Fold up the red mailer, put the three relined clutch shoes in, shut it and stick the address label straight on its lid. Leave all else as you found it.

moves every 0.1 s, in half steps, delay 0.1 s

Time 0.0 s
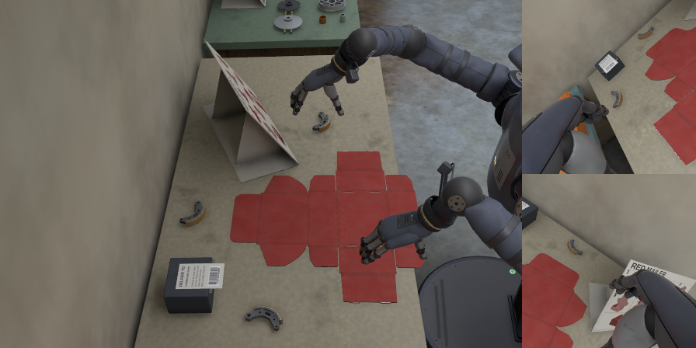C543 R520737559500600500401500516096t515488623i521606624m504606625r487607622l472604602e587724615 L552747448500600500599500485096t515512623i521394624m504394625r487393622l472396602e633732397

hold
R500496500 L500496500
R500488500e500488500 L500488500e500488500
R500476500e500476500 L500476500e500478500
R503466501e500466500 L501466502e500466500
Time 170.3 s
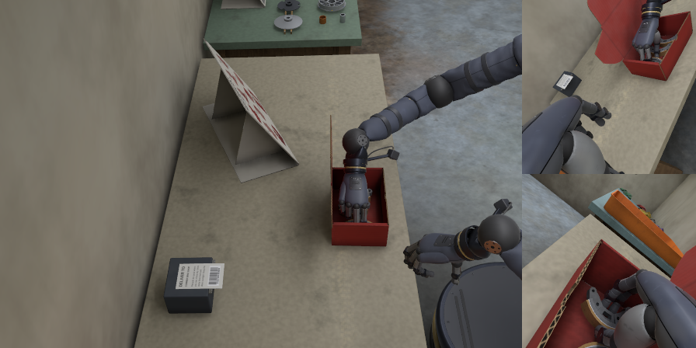C543 R545806522498598480489480403023t516529624i523566625m506566625r490543556l478542551e610758601 L574761446500600500583500444090t515506625i522399626m505403627r487433618l477450600e653750396

Lr501486498l499477494
Lr500492499l500491495
R502500499t501513497i499492498m500494498 Lt500501500r500494499l500495497
Rt500501500i500499500m500499500 Ll500498499
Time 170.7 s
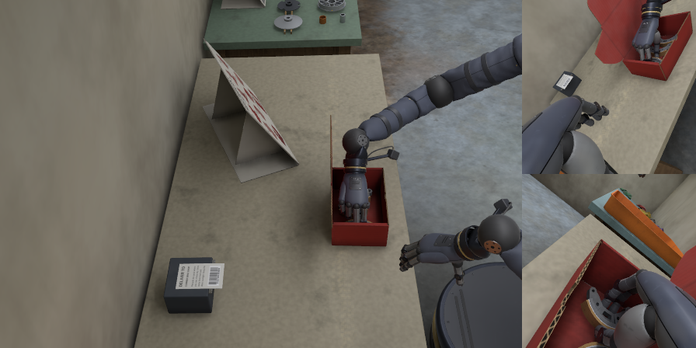C543 R545806522498598480489480403023t516529624i523566625m506566625r490543556l478542551e610758601 L574761446500600500583500444096t515512623i521395625m504394625r487395622l472399604e653750396

R500500500t500499500i500502500m500501500
Rt500498500i500503500m500503500
Rt500497500i500504500m500504500 Ll500499500
hold
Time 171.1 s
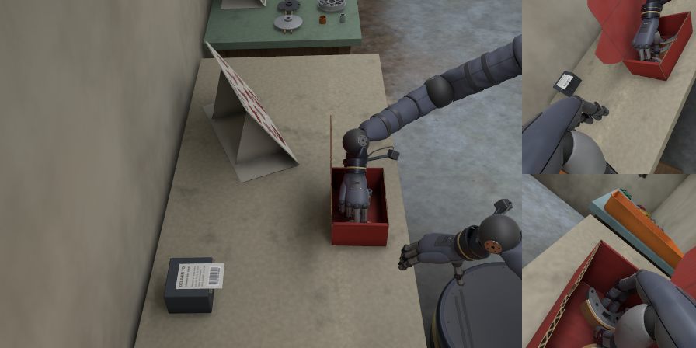C543 R545806521498598480489480403027t516527624i523569626m507568625r490543556l478542551e610758601 L575761446500600500583500444096t515512623i521395625m504394625r487393622l472397603e653750396

Rt500496500i500501500m500501500
hold
Rt500496500
hold
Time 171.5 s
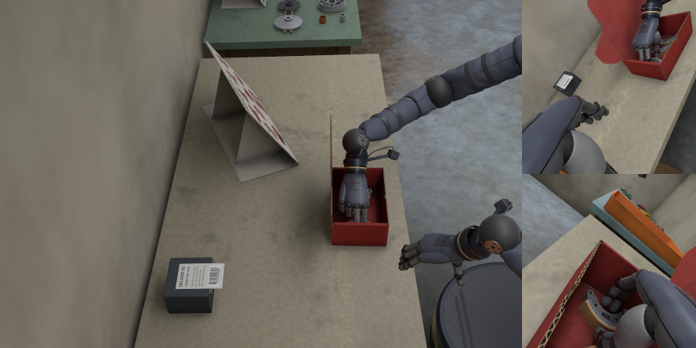C543 R545806521498598480489480403031t516525624i523571626m507571625r490543556l478542551e610757601 L575761446500600500583500444096t515512623i521395625m504394625r487393622l472397603e653750396

R501498502
R502490504t501496500
R501474506e496486517
R500454511
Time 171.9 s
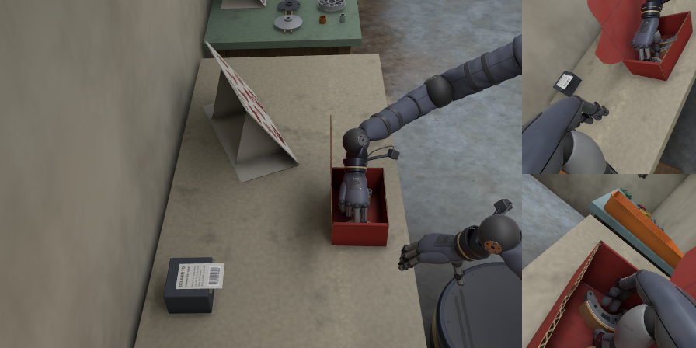C543 R545805522498598480489480403033t516523624i523571626m507570625r490543556l478542551e610757601 L574761446500600500583500444096t515512623i521395625m504394625r487393622l472397603e653750396

R502432514t499500500r500498502l500499501
R504412518t499501500r500499504l501497503
R514408518500506500500r500497504l501498505
R532418514501514497500t499501501r500499506
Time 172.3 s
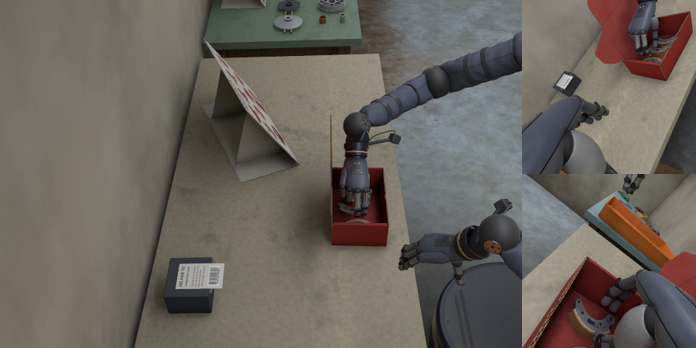C543 R546791525497598480489479403035t516521624i523571626m507570625r490542558l478540553e608752607 L574761446500600500583500444096t515512623i521395625m504394625r487393622l472397603e653750396

R558442507505526496500r500500504l500500502
R583466501508540494500r500500504l500500502
R598480500508546492500t500501500m500501500
R597478507506546493500r500500502l500500502
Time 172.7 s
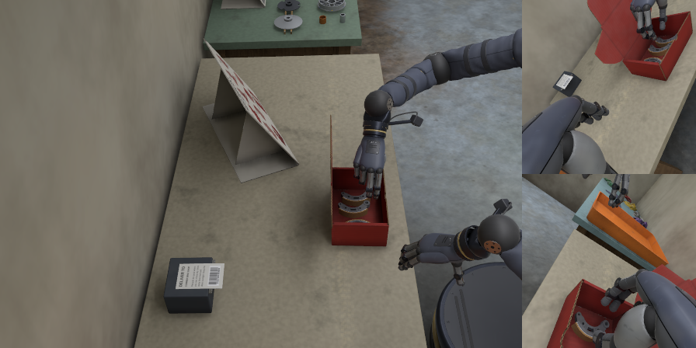C543 R557778527496599484470484406034t515522625i523571626m507570625r490541564l478539557e613749619 L574761446500600500583500444096t515512623i521395625m504394625r487393622l472397603e653750396

R578466524507542495500
R553448546507534495500r500500501l501500502
R532434567504526494500
R518426581503520497500
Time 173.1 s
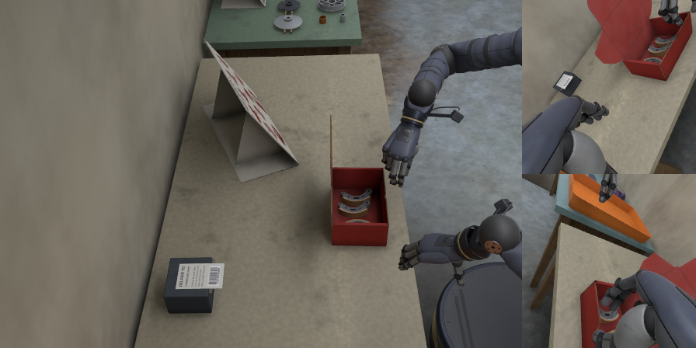C543 R574771532495599490443489419034t515523625i523571626m507571625r490540566l478539559e619748628 L575761446500600500583500444096t515512623i521395625m504394625r487393622l472397603e653750396

R514422588503518497500
R514420586505518496500e528434558
R510422583505518496500e530434553
R503426582503516497500e535446544
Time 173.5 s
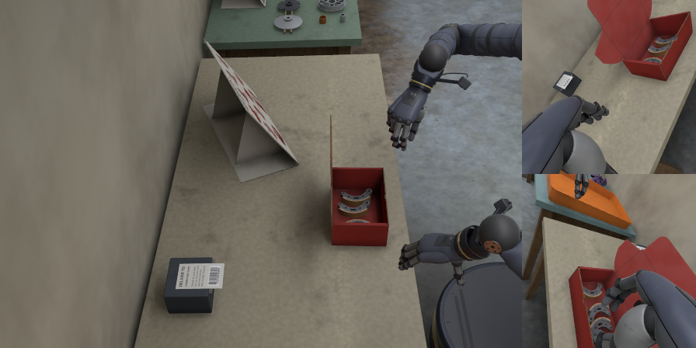C543 R578755550496600493431492428034t515523625i523571626m507571625r490540566l479539560e626737641 L574761446500600500583500444096t515512623i521395625m504394625r487393622l472397603e653750396

R485438570503516497500
R458458553503518497500
R428478534503518497500
R401494518505516496500
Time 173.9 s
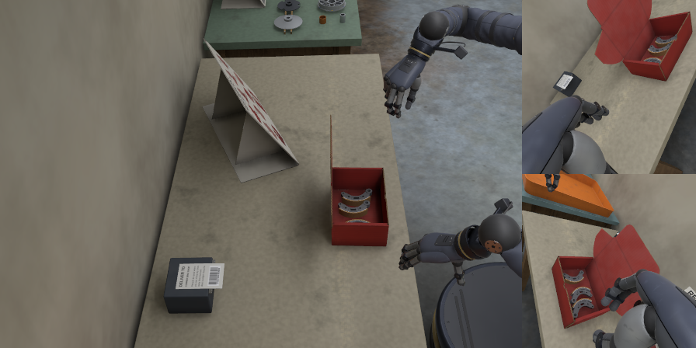C543 R574742566497600495422495438034t515523625i523571626m507571625r490540566l479539560e630728647 L575760447500600500583500444096t515512623i521395625m504394625r487393622l472397603e653750396

R386504509505516498500
R381508507504516498500
R386508509502516499500
R394506507503516501500
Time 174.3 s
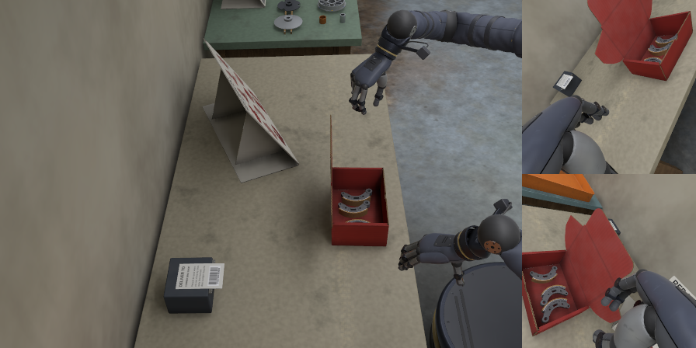C543 R551742569500600498415499447034t515523625i523571626m507571625r490540566l479539560e618728638 L574761446500600500583500444096t515512623i521395625m504394625r487393622l472397603e653750396

R410506505503514501500
R435504502503510501500
R463504501
R486502502
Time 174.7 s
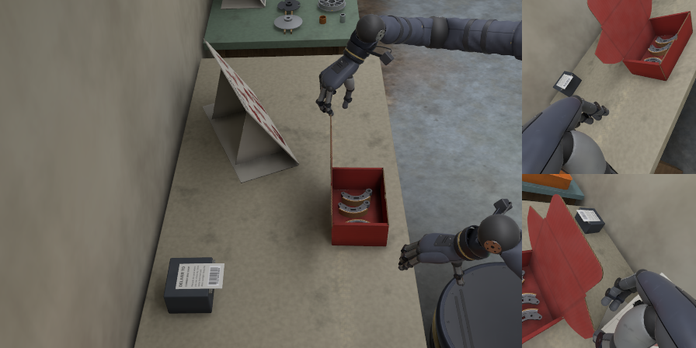C543 R533743570501600499410500456034t515523625i523571626m507571625r490540566l479539560e609726629 L574761446500600500583500444096t515512623i521395625m504394625r487393622l472397603e653750396

hold
hold
hold
Rt500499500i500502500
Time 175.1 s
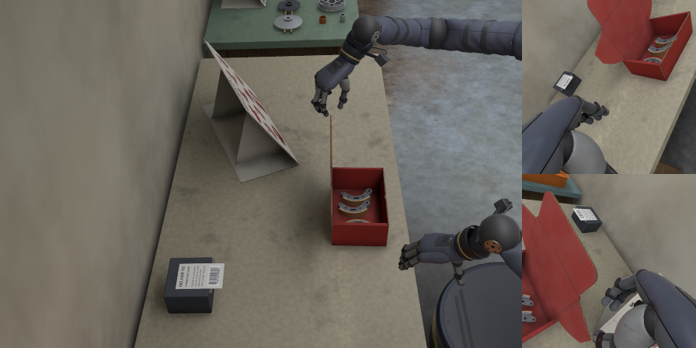C543 R531743570500600500410500456034t515523625i523571626m507571625r490540566l479539560e608726628 L575761446500600500583500444096t515512623i521395625m504394625r487393622l472397603e653750396

Rt500492501i500510502m499505501r500500503l500500501
Rt500480501i499521502m499517502r499501524l501497513
Rt500473500i498529499m498525502r497525550l499509537
Rt500475497m498527499r497554549l495541546
Rt500484497i498513497m498518498r498562527l491561528
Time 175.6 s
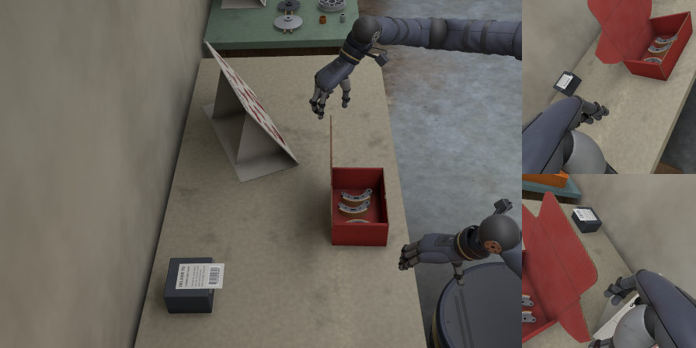C543 R531743570500600500410500456072t515504626i523593627m506588628r489542595l480536578e608726628 L575761446500600500583500444096t515512623i521395625m504394625r487393622l472397603e653750396

Rr500541505l494553503
Rm500503499r501515498l499523495
Ri500501500r500506499l501508496
Rl500504498
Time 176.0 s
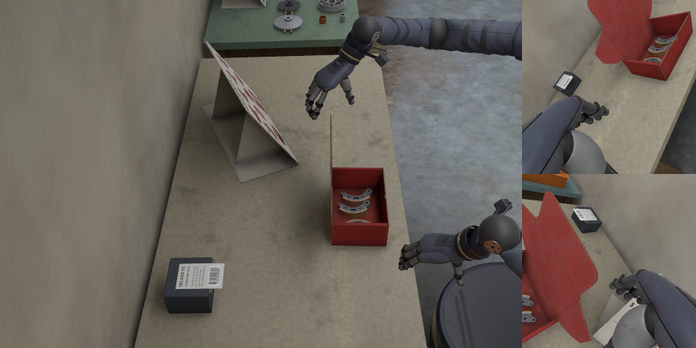C543 R531743570500600500410500456096t515488623i521606624m504606625r488604622l472600605e609726628 L574761446500600500583500444096t515512623i521395625m504394625r487393622l472397603e653750396

R499492494500502500500t500508501i500487501m500492500r500492500l500498501
R499482483500506500500t500511501i500488501m500488500r500488500l500494503
R498466466501514502500t500514501i500488500m500488500r500489500
R498448451501520502500t500513500i500489500m500488500r500489500l500495502e468466468
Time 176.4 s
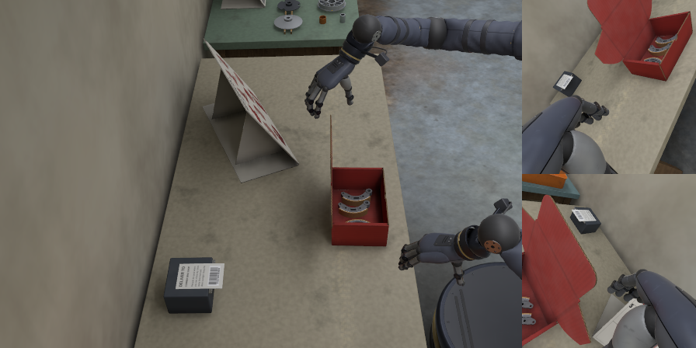C543 R530741569500600500409500458087t515495624i521595626m504599625r488598622l472599605e607726627 L574761446500600500583500444096t515512623i521395625m504394625r487393622l472397603e653750396

R498436442500528504500t500513500i500488500m500488500r500488500l500490503
R504440446500534504500t500513500i500488500m500488500r500489500l500487503
R513456450498538505500t500510500i500495500m500489500r500490500
R518476457499538507500t500503500i500495500m500495500r500495500l500494500
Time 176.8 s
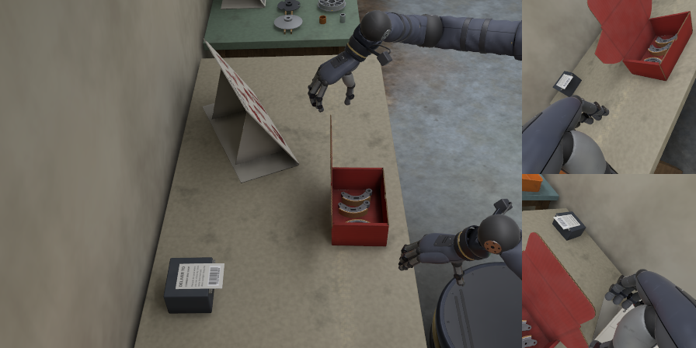C543 R530730557497600500403498477056t515511624i521581625m504583625r487584622l472587609e601718619 L574761446500600500583500444096t515512623i521395625m504394625r487393622l472397603e653750396

R516494452500534504500t500502500m500497500r500496500l500496500
R508504440499528503500t500502500l500497500
R501508438499522503500t501511498i500495499m500496499l500498500
R497506449501512502500t500502500i500498500m500499500
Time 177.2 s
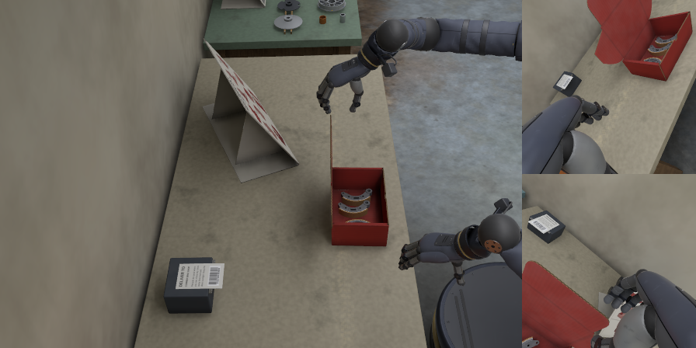C543 R533727546494600500400494502045t515516624i521576625m504577625r487577622l472580609e595716610 L575761447500600500583500444096t515512623i521395625m504394625r487393622l472397603e653750396

R497504469500506500500t500498500i500501500
hold
hold
R501500502
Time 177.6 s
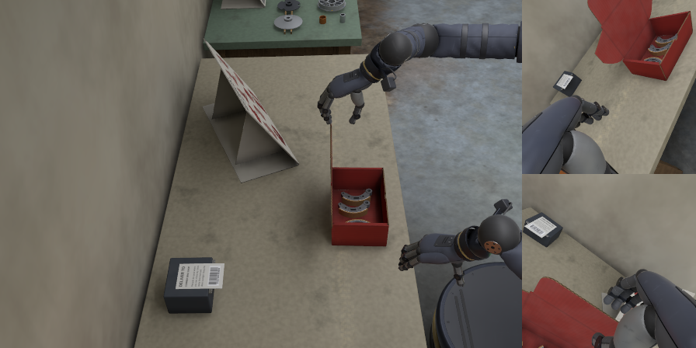C543 R533728539493600500401493509042t515518624i521575625m504576625r488577622l472579609e593716603 L574761446500600500583500444096t515512623i521395625m504394625r487393622l472397603e653750396

hold
R487510499499500494500t500505500i500496500m500495500r500494500l500495500
R464528503499500483500
R460546504498500481500i500496500m500495500r500494500l500495500
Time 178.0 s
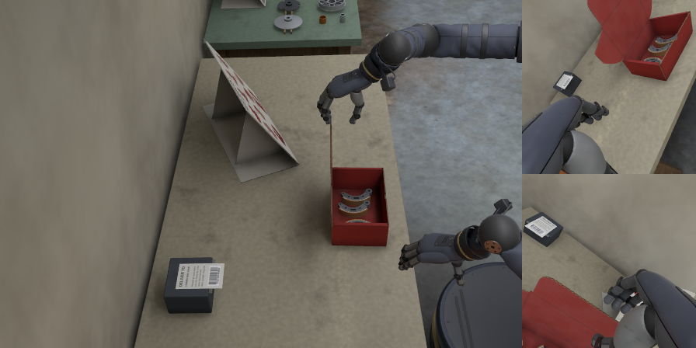C543 R532729539495600500400495509042t515518624i521575625m504575625r487575622l472578609e593716602 L575761446500600500583500444096t515512623i521395625m504394625r487393622l472397603e653750396

R479560503t500503500i500496500m500495500r500494500l500495500
R498564501t500503500i500496500m500495500r500494500l500495500e507528510
R505560502t500503500i500496500m500495500r500494500l500495500
R504548500t500503500i500496500m500495500r500494500l500495500
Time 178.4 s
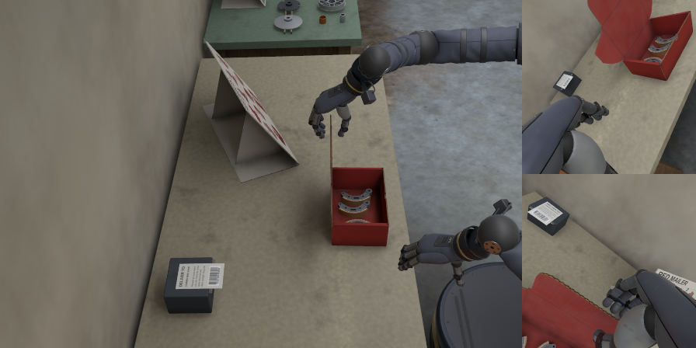C543 R527741539504600500400504509030t515523624i521569625m504568625r488567622l472570609e593720600 L574761446500600500583500444096t515512623i521395625m504394625r487393622l472397603e653750396

R502538499t500504500i500496500m500495500r500494500l500495500
R500524500i500496500m500495500r500494500l500495500
R501512502t500504500i500496500m500495500r500494500l500495500
Rt500504500i500496500m500495500r500494500l501495500
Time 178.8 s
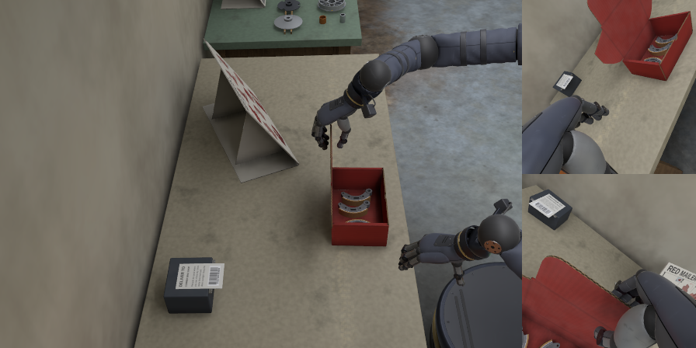C543 R528749539503600500400503509021t515527624i521564625m504561625r487559622l472564609e594724602 L574761446500600500583500444096t515512623i521395625m504394625r487393622l472397603e653750396

R500500500t500504500i500496500m500495500r500494500l501495500
R500502500t500504500i500495500m500495500r500495499l500495500
R500504500t499504500i500495500m500495500l500495500
R502504499501500506500t499504500i500495500m500495500l500495500
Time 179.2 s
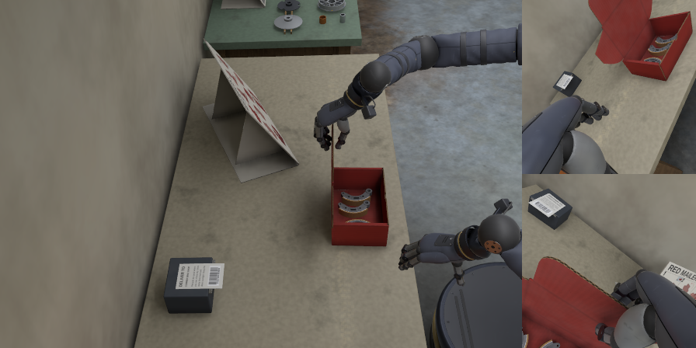C543 R528750539503600500400503509010t516532624i521559625m504555626r487552622l473558609e594725602 L575761446500600500583500444096t515512623i521395625m504394625r487393622l472397603e653750396

R506502499502500514500t500505500i500495500
R511500500504500529500t500505500i500495500
R515502500504500544500t500504499i500498499m500498499l500496500
R520504500504500555500t501511496i500496497m500496497r500498499
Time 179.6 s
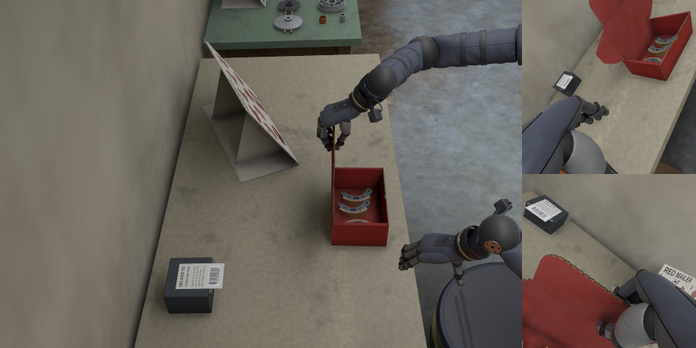C543 R528750539492600501401492508001t515536625i521553626m504551626r487551621l472553609e596727604 L574761446500600500583500444096t515512623i521395625m504394625r487393622l472397603e653750396

R522508499506500563500t502519492i500493496m500494496r501497499l501498499
R522512499505500570500t502521492i500493497l502497499e529540531
R520514500505502572500r501497499e528544523
R517516499505502570500e527548512
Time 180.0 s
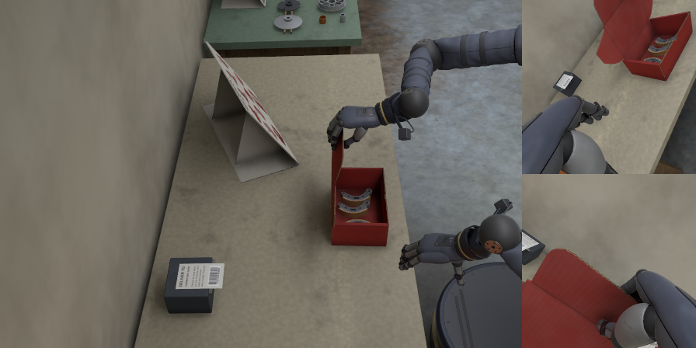C543 R531750539449586505415448507000t515537624i521551624m504550625r488551622l472553610e601735612 L575761446500600500583500444096t515512623i521395625m504394625r487393622l472397603e653750396

R515518500505502570500m501495498e525550502
R513520499505500570500e524548494
R511522500504500568500e518544486
R508522499504500564500e510536478
